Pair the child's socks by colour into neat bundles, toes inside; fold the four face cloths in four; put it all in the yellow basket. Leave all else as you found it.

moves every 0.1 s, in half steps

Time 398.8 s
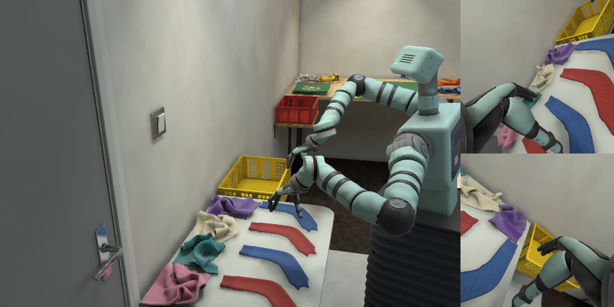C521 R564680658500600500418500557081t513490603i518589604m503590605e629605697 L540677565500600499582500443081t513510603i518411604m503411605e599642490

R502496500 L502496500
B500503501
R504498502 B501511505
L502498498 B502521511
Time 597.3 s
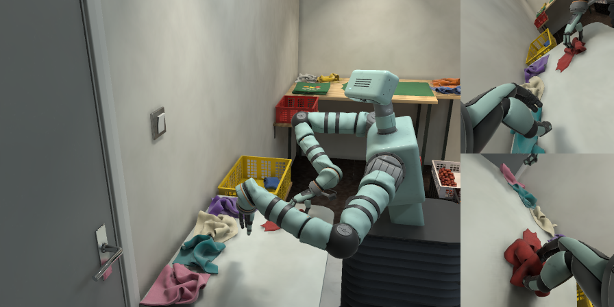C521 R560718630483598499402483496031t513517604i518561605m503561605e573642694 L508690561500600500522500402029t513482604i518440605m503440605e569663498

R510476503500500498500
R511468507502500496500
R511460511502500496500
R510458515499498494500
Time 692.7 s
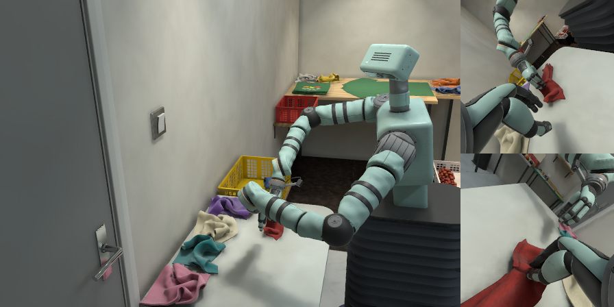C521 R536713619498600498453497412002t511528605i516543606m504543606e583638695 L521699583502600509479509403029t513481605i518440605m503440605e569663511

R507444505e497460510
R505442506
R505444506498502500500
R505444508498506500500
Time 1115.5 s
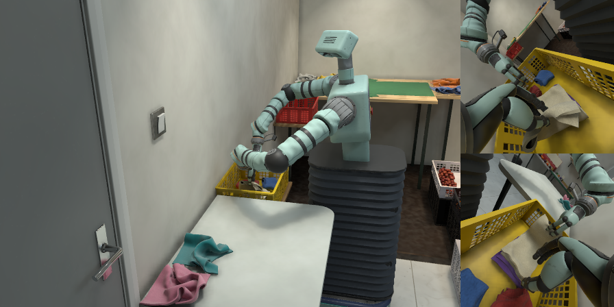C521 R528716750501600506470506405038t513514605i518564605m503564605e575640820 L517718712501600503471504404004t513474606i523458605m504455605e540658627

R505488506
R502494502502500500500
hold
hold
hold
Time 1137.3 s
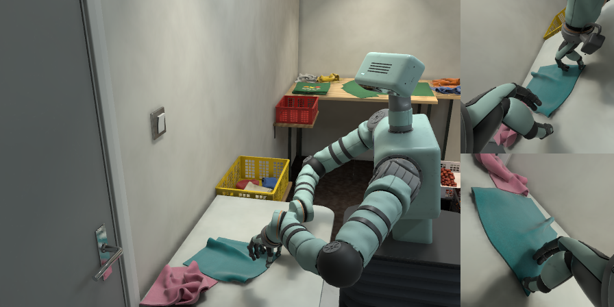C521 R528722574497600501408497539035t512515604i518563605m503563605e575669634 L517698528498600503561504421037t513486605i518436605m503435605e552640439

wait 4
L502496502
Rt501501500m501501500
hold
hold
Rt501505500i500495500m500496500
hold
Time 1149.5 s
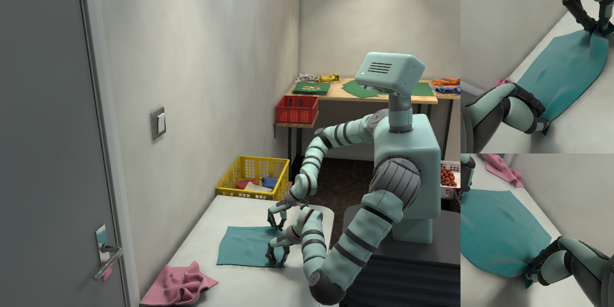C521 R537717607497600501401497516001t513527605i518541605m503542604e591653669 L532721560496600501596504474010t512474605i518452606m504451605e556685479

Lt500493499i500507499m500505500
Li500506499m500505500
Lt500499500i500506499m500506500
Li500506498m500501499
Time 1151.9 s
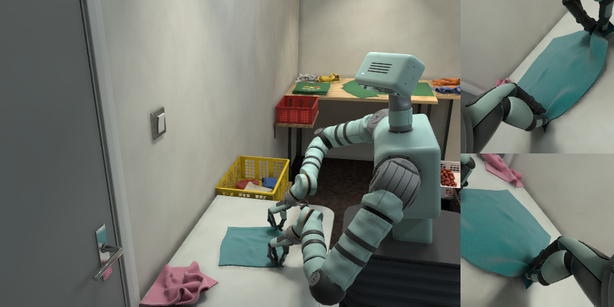C521 R537717607497600501401497516001t513527605i518541605m503542604e591653669 L532722560496600501596504474000t513470605i517458606m504458605e556685479

R498494500 L496496498
R496492500 L492490499
R496492500 L492484501
R496492500 L490478501
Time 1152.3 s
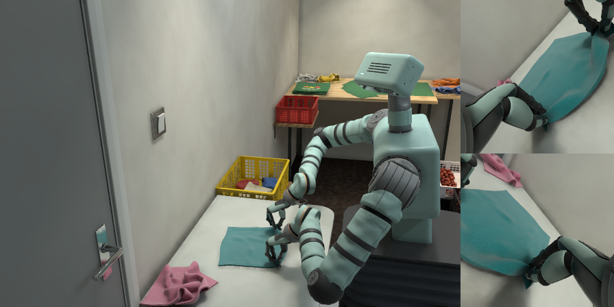C521 R535716608497600501401497516001t513527605i518541605m503542604e591652669 L530719560497600501596504474000t513470605i517458606m504458605e555684479

R496490500 L490476501
R496490500 L490478501
R496490500 L490480501
R498492500 L494484501
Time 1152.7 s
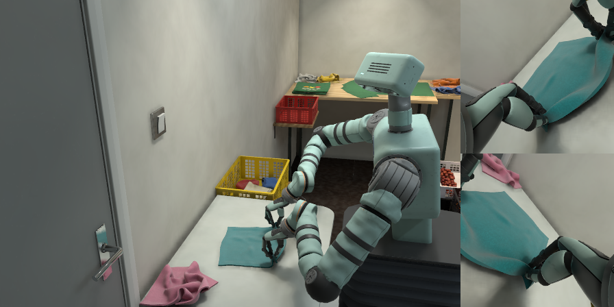C521 R534714608497600501401497516001t513527605i518541605m503542604e590651669 L528715561496600501596504474000t513470605i517458606m504458605e554683480

R498494500 L496488500
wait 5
L502498498
hold
hold
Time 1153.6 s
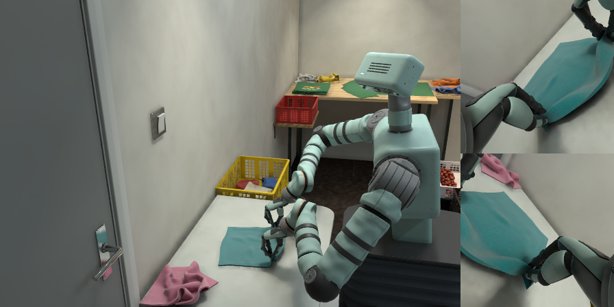C521 R534714608497600501401497516001t513527605i518541605m503542604e590651669 L527714561496600501596504474000t513470605i517458606m504458605e554683480

R496492502500498500500 L496492500500498500500
R491486507 L490486501
R485480512500498500500 L486480503500498500500
R481478512500496500500 L481476506500496500500e483490512
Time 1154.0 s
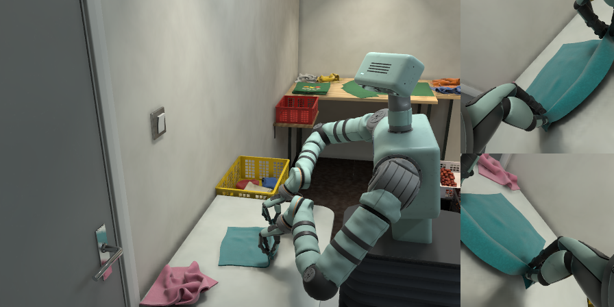C521 R531711610497600500401497514001t513527605i518541605m503542604e590649670 L525712561497600501597503475000t513470605i517458606m504458605e553683481

R475474513 L477474508
R471472511500496500500 L475472507500498500500
R471470507 L470468505500498500500
R470468505 L468468503
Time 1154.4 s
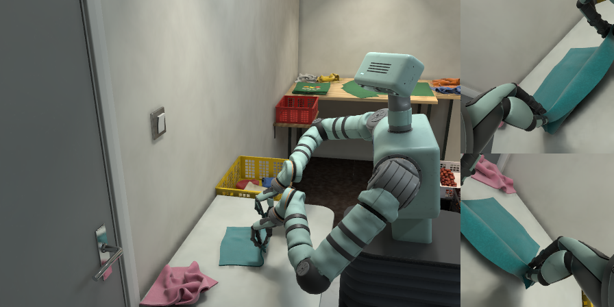C521 R524705612497600500401497512001t513527605i518541605m503542604e588644671 L518706563497600501597503477000t513470605i517458606m504458605e549680484

R468474503 L468474503
R466484502 L468484503
R466496502e481494488 L464498504
R466510504e482502486 L464512504
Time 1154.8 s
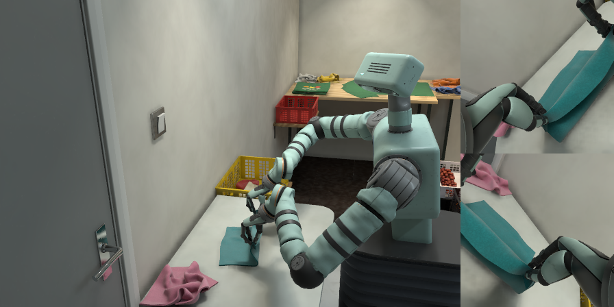C521 R516704613497600500401497512001t513527605i518541605m503542604e585641669 L510704564497600501597503477000t513470605i517458606m504458605e545677486

R466518504e484510484 L466518504
R468520503500500502500 L468520503
R470522503 L470522501
R472524503 L472524503
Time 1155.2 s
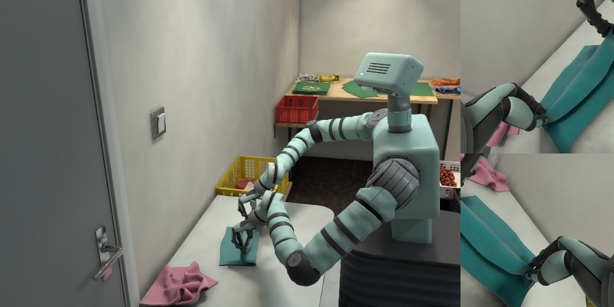C521 R509709614497600500401497512001t513527605i518541605m503542604e582644665 L502710565497600500597503477000t513470605i517458606m504458605e543675486

R474526503 L474526503e492490505
R476528503 L476526503e492492505
R480528502 L480526502e497496506
R486526501 L486526501
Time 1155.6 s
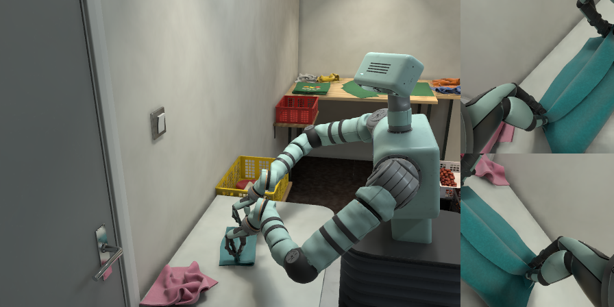C521 R503716615497600500401497512001t513527605i518541605m503542604e579648661 L497716566497600501597503477000t513470605i517458606m504458605e542674488

R490520501 L490520501
R494514501 L494514501
R498506500 L498506500
hold
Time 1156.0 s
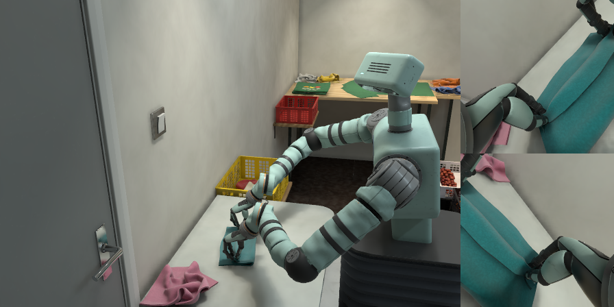C521 R502719615497600500401497512001t513527605i518540605m503542604e579650659 L496720566497600501597503477000t513470605i517458606m504458605e542674489

hold
hold
R500498500t501521492i498489495m501498499 Lt502480493i499512495m499504498
Rt500507497i500504500m501509501 L500498498t501495497i500497499m499492500
R498496500t499490499i499521501m500521501 L498498498t500512500i501481501m499480501
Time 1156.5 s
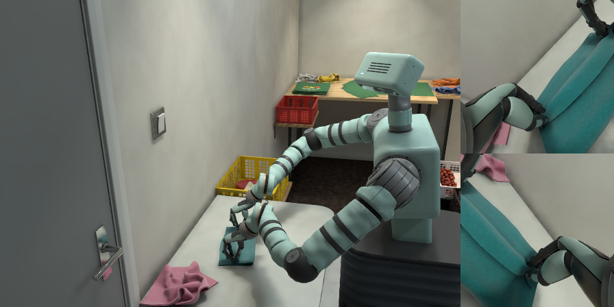C521 R502719615497600500401497512005t513528605i520543605m503547605e579650659 L495720566497600501597503477003t512470604i517455606m503453605e542674488

Rt499484499i498526501m500522500 L498496500t500519500i500477500m500477501
Rt500481500i499523499m500517500 L498496500t500521500i500477499m500482500
R500496498t500485499i498511499 L500496500t500517499i500489499m500492499
R498496500t500489499i499504499m500503500 L500496500t500512499
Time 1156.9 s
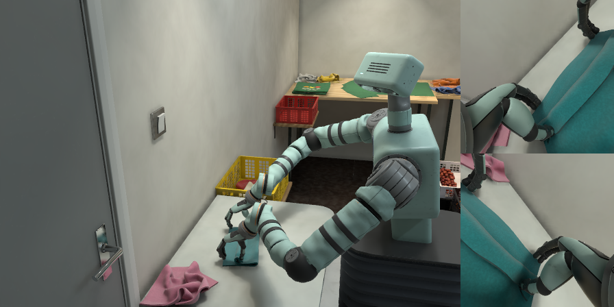C521 R501719615497600500401497512046t513509604i518568605m503568605e578650659 L495719566497600501597503477046t513491604i518432605m503433605e542674489

R498496500 L500496500t500508499i500501500
L500496500t500504499i500501500
R500494500t499499500 L500496500t500501500
R500494500t499501501 L498496500t500499500
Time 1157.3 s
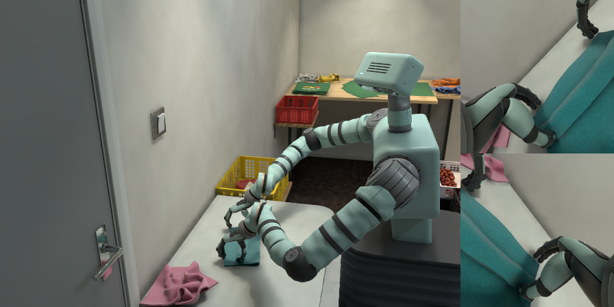C521 R500719616497600500401497512050t513505603i518568605m503568605e578650659 L494719566497600501597503477051t513496603i518432605m503433605e542674489

R500496500t500503501 Lt500497501
R500496498t500505501 L500496498t500496501
R500496498t500505500 L500496498t500495501
R500496500t500504500 Lt500495500
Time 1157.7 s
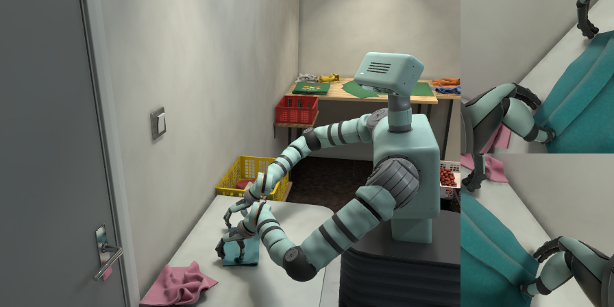C521 R500719615497600500401497512046t513509604i518568605m503568605e578649659 L494719566497600501597503477047t513492604i518432605m503433605e541674489

Lt500496500
Lt500497500
Lt499497500
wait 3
R494498501 L492496501
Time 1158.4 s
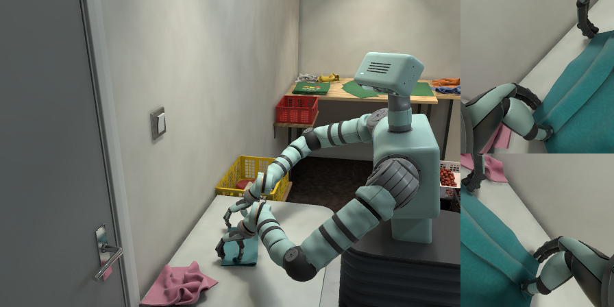C521 R500719616497600500401497512045t513510604i518568605m503568605e578649659 L494719566497600501597503477043t512488604i518432605m503433605e541674489

R484496502 L484496502t500500501
R478494502 L478496502t500501500
R476494501 L476494503
R480492502 L480490502
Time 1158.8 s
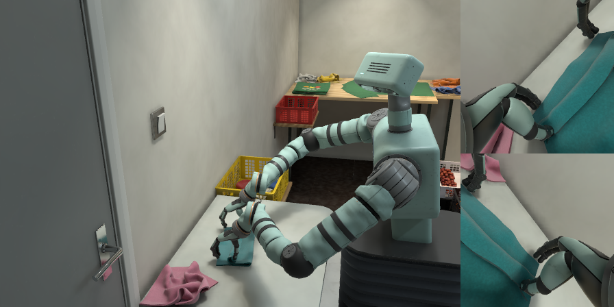C521 R495718616497600500401497512045t513510604i518568605m503568605e575649656 L489719567497600501597503477043t512489605i518432605m503433605e540672491

R486486501 L486486501
R492478501 L494480501
R498474500 L498474500
R502474500 L498472500
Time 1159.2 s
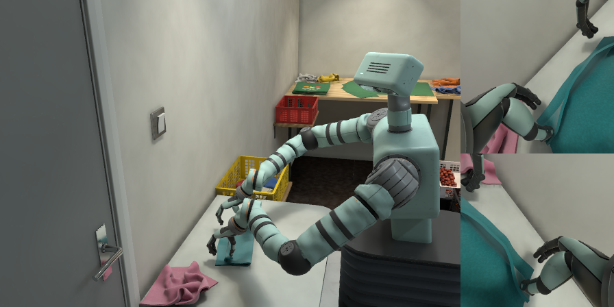C521 R493715617497600500401497512045t513511604i518568605m503568605e574647656 L486715567497600501597503477044t512489604i518432605m503433605e538670491

R502476500 L500476500
L502486500
R502494498
hold
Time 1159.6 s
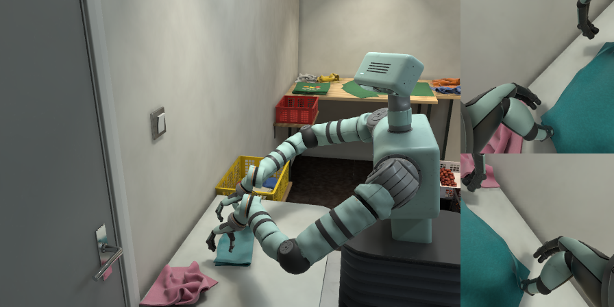C521 R492712617496600501401496512045t513511604i518568605m503568605e574646656 L486712567497600501597503477044t512489604i518432605m503433605e538670491

R502496500
hold
hold
hold
R502494500500496500500t500505500i500495500m500496500 L502494498500506500500i500502500m500501500
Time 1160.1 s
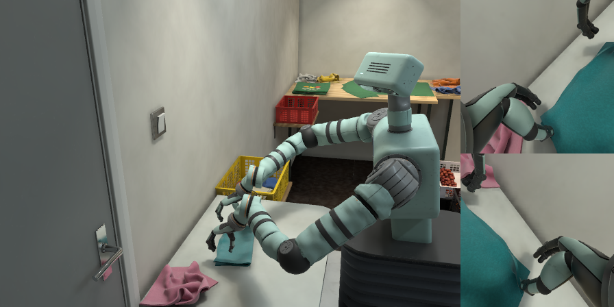C521 R492712617497600500401496512045t513511604i518568605m503568605e574646657 L486712567497600501597503477044t512489604i518432605m503433605e538670491

R502490500500492500500i500496500m500498500 L502490496500512502500t501494500i500504500e490486485
R502486500500490500500t500502500i500499500e496486504 L503486494500518502500t500498500i500502500m500502500
R502484500500486502500t500503500i500498500m500499500e499482506 L503482492500524500500t501496500i500502500
R502482500500482502500t501510498i500493499m500496499 L503482492502528500500t501489499i500507499m500504500
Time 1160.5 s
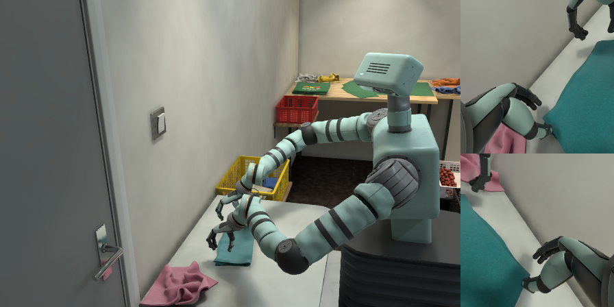C521 R492710617496600500400496504038t513515604i518565605m503565605e574643658 L486710566496600501593504464038t513486604i518435605m503434605e536666487

R504482500500482500500t500502500i500499500m500499500 L503482492502530502500t500499500i500501500m501500500
R504484500500482500500t500508499i500495500m500496500 L503482490500530502500t500493499i500506499m500503500
R504484502500480502500t499495501i500503501m500500501 L503484492500530500500t499505500i500498500m500501500
R504486502498480502500 L503488494502530500500
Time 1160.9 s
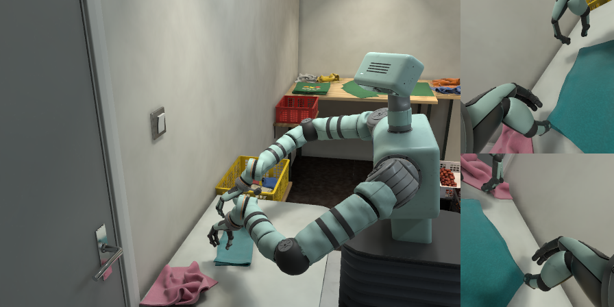C521 R493707617495600500401495489028t513521604i518560605m503562605e576640661 L487707564496600502582505444029t513480604i518440605m503437605e535662480

R504488502498480500500 L505490493502530500500
R504492504500476500500t500498500 L505490493502530502500
R506494501500472500500 L505492493502530502500
R508494501498470500500 L506494495502530500500
